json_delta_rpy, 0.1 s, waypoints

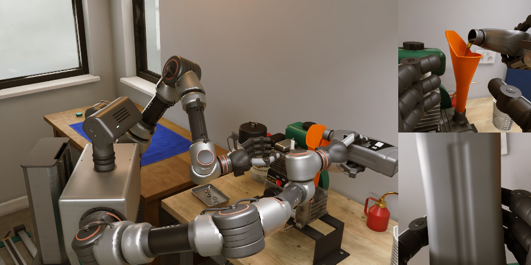R 818 5 499, 90 43 -2, -5 5 -100, 52, tips 0 -34 144, 23 36 147, 0 36 146, -23 37 146. L 563 79 464, 95 27 14, 28 -96 1, 51, tips 0 35 145, 23 -34 146, 0 -34 146, -23 -34 146. Base. Camera 295 -1149 1060, 3 92 -40, 100 -3 0

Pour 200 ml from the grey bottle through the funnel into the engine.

{"right": {"position": {"x": -1.8, "y": -0.3, "z": 2.6}, "rotation": {"roll": -0.4, "pitch": -0.6, "yaw": 0.0}, "grip": 0.30, "thumb": {"thumb_x": 0.0, "thumb_y": 27.2, "thumb_z": -8.7}, "index": {"index_x": 0.0, "index_y": -16.7, "index_z": -2.9}, "middle": {"middle_x": 0.0, "middle_y": -16.6, "middle_z": -3.1}, "ring": {"ring_x": 0.0, "ring_y": -14.9, "ring_z": -1.9}}, "left": {"position": {"x": -0.7, "y": 0.2, "z": 0.6}, "grip": 0.41, "thumb": {"thumb_x": 0.0, "thumb_y": 0.4, "thumb_z": 0.1}, "index": {"index_x": 0.0, "index_y": -0.2, "index_z": 0.1}, "middle": {"middle_x": 0.0, "middle_y": -0.1, "middle_z": -0.1}, "ring": {"ring_x": 0.0, "ring_y": -0.1, "ring_z": -0.1}}, "base": {"forward": 0.3, "left": -0.3, "turn_left": 0.0}}
